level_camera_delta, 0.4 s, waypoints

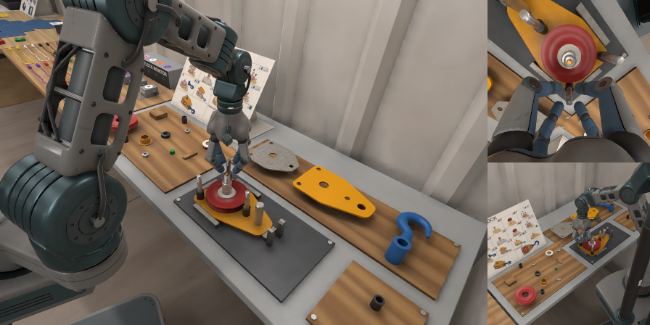R -18 460 607, 0 100 0, -70 0 72, 37, tips 0 -29 157, 28 0 157, 0 28 158, -27 0 157. Base. Camera 540, 3 60 80, 100 -5 0

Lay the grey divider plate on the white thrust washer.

R546447536500511501608t500443501i561500501m500559500r440500501 B500500500
